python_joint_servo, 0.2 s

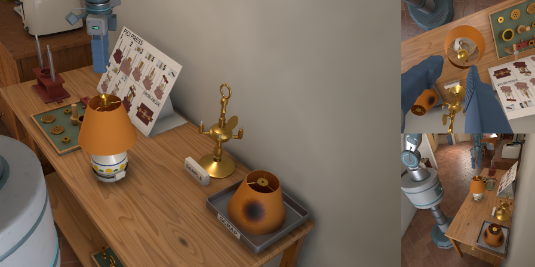R joints -20 32 106 0 42 69, 529 185 404, 0 0 -100, 75 66 0, 42. Torso joints 414. Base. Camera -142 -660 948, 65 47 -59, 62 -78 7
arm.servo_j([-0.356, 0.556, 1.846, -0.003, 0.739, 1.211])
arm.gripper.move(0.042)
torso.move(0.414)
base.move(0.000, 0.000, 0.000)

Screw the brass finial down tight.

arm.servo_j([-0.357, 0.551, 1.843, -0.002, 0.749, 1.212])
